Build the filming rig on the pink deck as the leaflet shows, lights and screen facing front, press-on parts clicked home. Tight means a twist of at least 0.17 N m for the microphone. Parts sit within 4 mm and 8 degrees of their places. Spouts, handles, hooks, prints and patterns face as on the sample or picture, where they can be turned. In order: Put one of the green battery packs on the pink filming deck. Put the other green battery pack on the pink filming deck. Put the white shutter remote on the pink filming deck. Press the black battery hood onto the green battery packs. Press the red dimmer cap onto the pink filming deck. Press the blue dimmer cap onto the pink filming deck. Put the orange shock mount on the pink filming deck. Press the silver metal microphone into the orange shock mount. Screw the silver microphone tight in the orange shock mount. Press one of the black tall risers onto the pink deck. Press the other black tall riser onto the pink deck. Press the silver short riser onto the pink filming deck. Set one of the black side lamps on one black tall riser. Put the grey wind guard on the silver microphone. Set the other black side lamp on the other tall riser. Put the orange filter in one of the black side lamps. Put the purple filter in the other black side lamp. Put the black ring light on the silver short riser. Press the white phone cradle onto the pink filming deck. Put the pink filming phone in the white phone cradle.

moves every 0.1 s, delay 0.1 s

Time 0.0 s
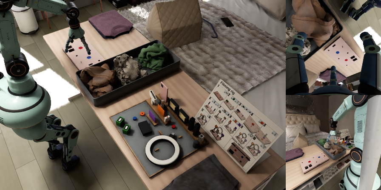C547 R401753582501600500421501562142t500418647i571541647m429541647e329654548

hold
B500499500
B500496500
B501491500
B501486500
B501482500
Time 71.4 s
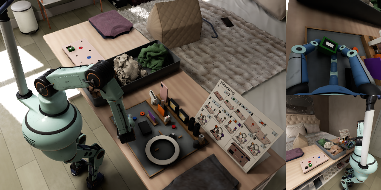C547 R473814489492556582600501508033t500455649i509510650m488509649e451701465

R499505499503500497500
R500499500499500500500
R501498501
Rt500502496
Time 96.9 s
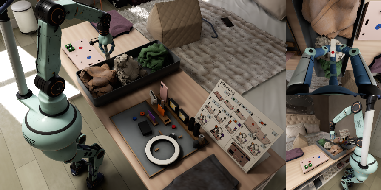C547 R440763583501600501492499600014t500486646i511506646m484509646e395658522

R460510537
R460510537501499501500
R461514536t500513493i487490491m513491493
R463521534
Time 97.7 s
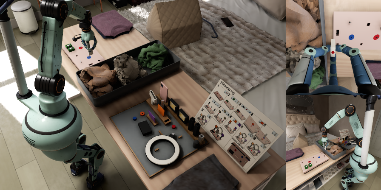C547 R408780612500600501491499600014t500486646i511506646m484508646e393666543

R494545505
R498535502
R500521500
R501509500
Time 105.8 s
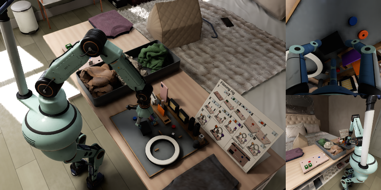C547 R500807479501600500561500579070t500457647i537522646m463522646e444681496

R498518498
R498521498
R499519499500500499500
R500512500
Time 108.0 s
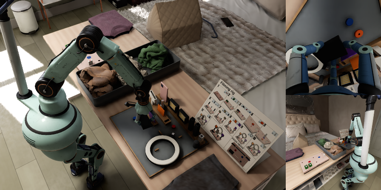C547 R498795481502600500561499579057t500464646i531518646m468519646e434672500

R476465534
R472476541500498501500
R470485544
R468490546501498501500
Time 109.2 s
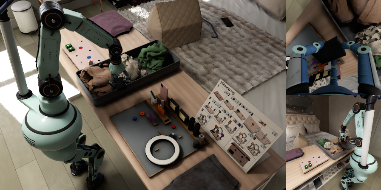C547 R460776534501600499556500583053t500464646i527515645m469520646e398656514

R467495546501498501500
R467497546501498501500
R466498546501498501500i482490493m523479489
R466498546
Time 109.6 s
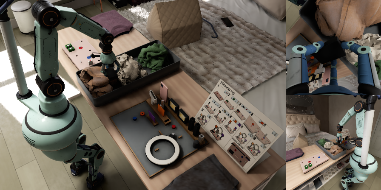C547 R446774554501600500554500584053t500464646i527515645m469519646e392655515

R466499547501498501500
R466500546
R465502546501498501500
R465502546m523478488
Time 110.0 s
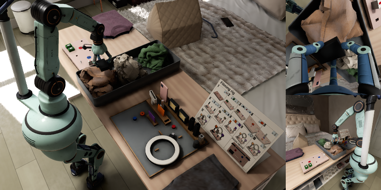C547 R431773573501600500552500586053t500464646i526515645m468519646e392656519

R464503546501498501500
R465504545
R465506545501498500500i484490494m523479489
R464507545
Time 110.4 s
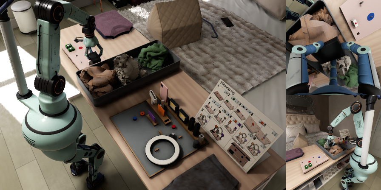C547 R416774593501600500550499587053t500463646i526515645m468518646e392659528

R464507545501499501500
R464508545501498501500i485491494m524478488
R464508544
R464509544500498501500
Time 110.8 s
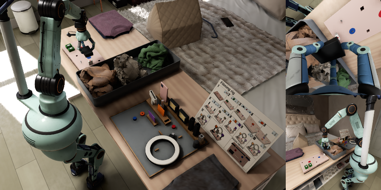C547 R401777612501600501548499588053t500464646i526515645m468518646e390664541

R463509545
R464509544501498500500
R464509543501498500500i486491494m523478488
R464508543
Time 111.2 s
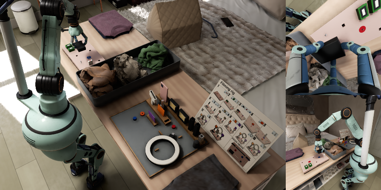C547 R385780631501600500545500589053t500464646i526515645m468518646e385673556

R464508544501498501500
R464511544t499521493i487491495
R465515542501498500500
R470523536
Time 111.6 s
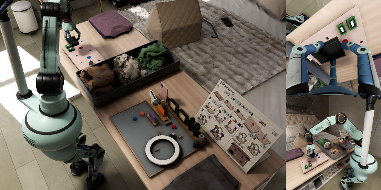C547 R370784650500600500543500590053t500463646i526515645m468518646e377686570

R476534529
R484538519i488491495
R493534509
R498522503
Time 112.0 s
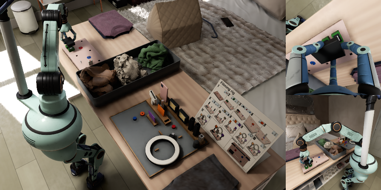C547 R358798663501600500542499591053t500463646i526515645m468518646e370706583

R500509500t499522493i489492496m524477487
hold
R501500500500499500500
hold
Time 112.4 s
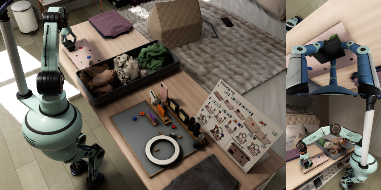C547 R358802663501600501542499591053t500463646i526515645m468518646e370707583

hold
Rt499522492i490492496m523477487
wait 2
R499501501
R497502502499499499500t499522493i491493497
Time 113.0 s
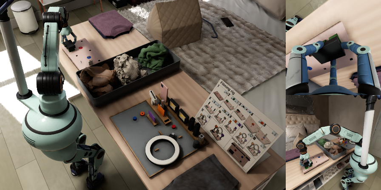C547 R358802663501600501541499591053t500463646i526515645m468518646e370707583

R496503503
R497503503499499499500
R498504501
R499505501
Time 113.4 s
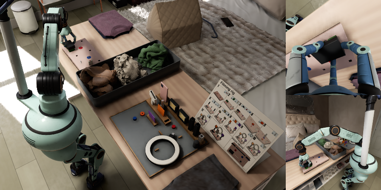C547 R357804664502600499540500592053t500463646i527515645m468518646e369710585

R500506500
R501506500
R500505500
R500505500
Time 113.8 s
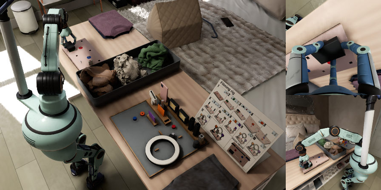C547 R357806664502600499540500592053t500463646i527515645m468518646e369711585

R500506500
R500506500
R500506500
R500506500
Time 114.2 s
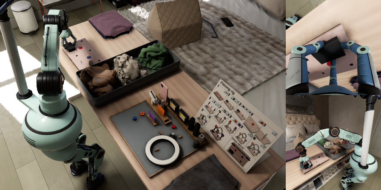C547 R357809664502600499540500592053t500463646i527515645m468518646e369713586

R500505500
R500500500t499522492m521477488
hold
hold
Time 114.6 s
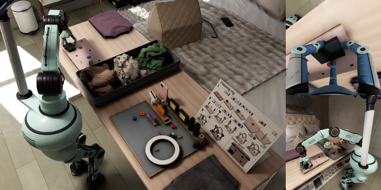C547 R357809664502600499540500592053t500463646i527515645m468518646e369713586

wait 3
R500505500t499530488i485490494m530473482
R500510500t499541479i471482483m541468468
R500515500t499542478i470481482m543467466
R501518500t500538481i461478471m544475470
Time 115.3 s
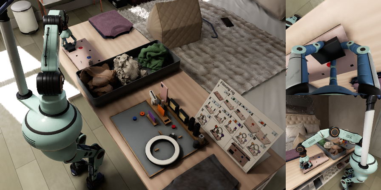C547 R357810664502600500540500592052t500464645i526515645m468518645e368713586

R501518500
R501516500
R501507500
R501500500
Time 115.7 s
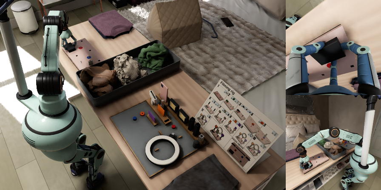C547 R357810664502600500540500591051t500465645i525515644m469519644e368714586

R501498500
hold
hold
Rt500520493i478487489m525485490
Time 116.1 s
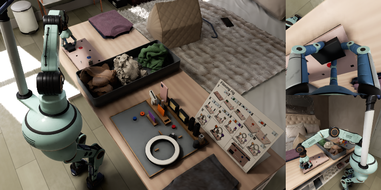C547 R357810664502600499541500591051t500465645i525515644m469520645e368713586

Rt500499500i499500500m501500500
Rt500498500i501501500m499501500
Rt500496500i503502500m497502500
Rt500495500i508505500m496502500
Rt500494501i510506501m494502501
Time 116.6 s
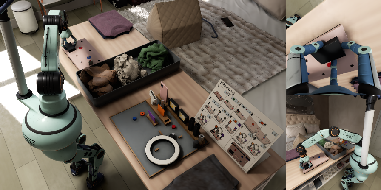C547 R357810664502600499540500592057t500461645i528516645m467521645e369713586

Rt500495501m496500501
Rt500499501i505502501
R499495500
R500484500
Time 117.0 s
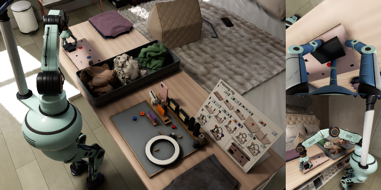C547 R357810664502600499540500592071t500456646i537522646m462522646e369713586

R502470499
R505458496
R512452491500501500500
R521454485499502500500
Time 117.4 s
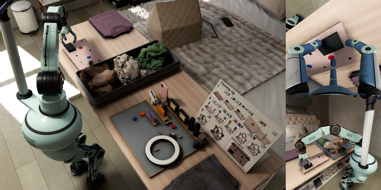C547 R358798663502600500540499592071t500457646i538522646m462522646e369706583

R530461478499503500500
R537471472500503500500
R541480469500503500500
R543487468499504500500
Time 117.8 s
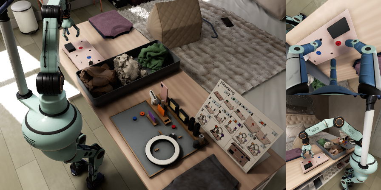C547 R370781654502600500544499590071t500457646i538521646m462522646e377690573

R543491468499504499500
R544491467499504499500
R544491467500503500500
R544491468500503500500
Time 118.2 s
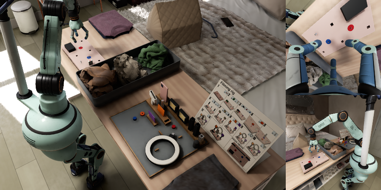C547 R389776640502600499549499587071t500457646i538521646m462522646e386678561

R545492467499504500500
R544492467499504500500
R543491467500504500500
R544491467500504499500
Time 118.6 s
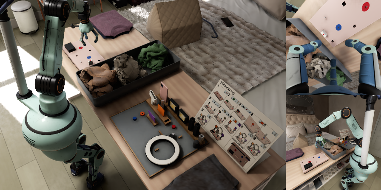C547 R408772626501600500553500585071t500457646i538521646m462522646e393670550

R544492467499504499500
R544492467499503500500
R544493467500503500500
R543494465500504499500
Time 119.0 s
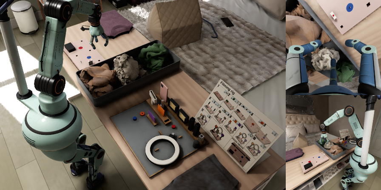C547 R428769611501600500558499582071t500457646i538521646m462522646e398665540

R543495464499504499500
R542496464499504500500
R541498463499504500500
R541499462500504499500
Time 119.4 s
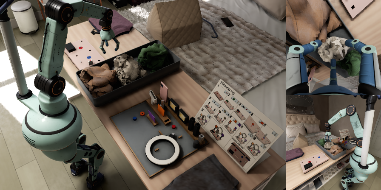C547 R446766595501600500562499578071t500457646i538521646m462522646e401663533

R541499462500503499500
R540500461500504500500
R539502461499504500500
R539504460499504499500
